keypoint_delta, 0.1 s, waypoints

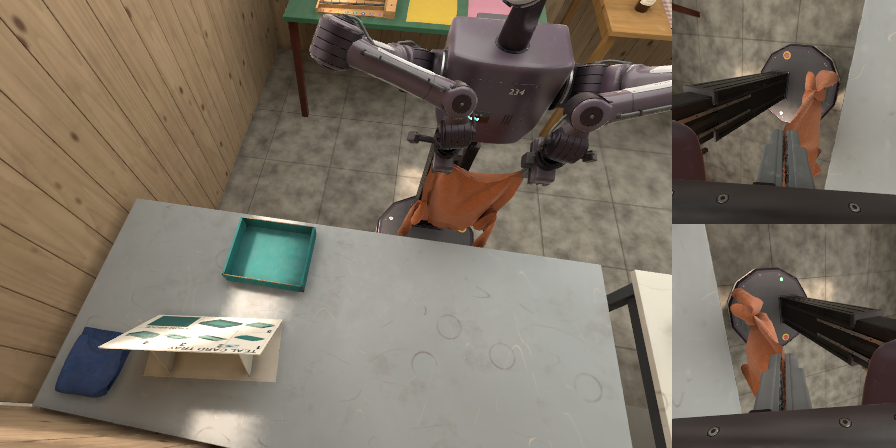R 263 842 647, 6 94 34, 15 -34 93, 3. L 502 843 606, 6 94 33, -16 34 -93, 2. Base. Camera 1231, -2 88 47, 100 3 0

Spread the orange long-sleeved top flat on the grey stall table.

R500499501501499503500502494 L500499500501499504499502496 B500501500
